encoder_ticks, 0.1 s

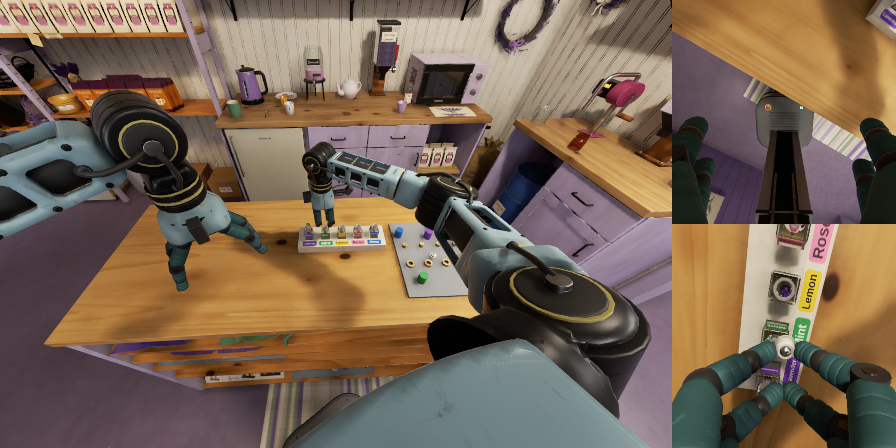R joints 65 42 -66 74 -109 92 48, 551 -273 120, -1 1 -100, -94 34 1, 11, tips 19 -12 131, 19 15 131, -19 5 131, -19 -7 130. L joints 104 18 -86 96 -76 97 -10, 410 8 313, 0 0 -100, 0 -100 0, 112, tips 19 66 131, 19 -66 131, -19 -66 131, -19 66 131. Torso joints 834. Head -33 47. Camera 113 -36 637, 57 -37 -73, -54 -84 0
2787,2524,1299,2891,811,3090,2597,11,19,-12,131,19,15,131,-19,5,131,-19,-7,130,3229,2250,1069,3143,1183,3150,1931,112,19,66,131,19,-66,131,-19,-66,131,-19,66,131,834,1673,2583

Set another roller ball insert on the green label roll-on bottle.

2797,2488,1292,2845,798,3082,2594,0,19,-8,129,19,6,128,-19,-2,128,-19,-1,127,3230,2250,1069,3143,1183,3150,1932,112,19,66,131,19,-66,131,-19,-66,131,-19,66,131,834,1674,2583
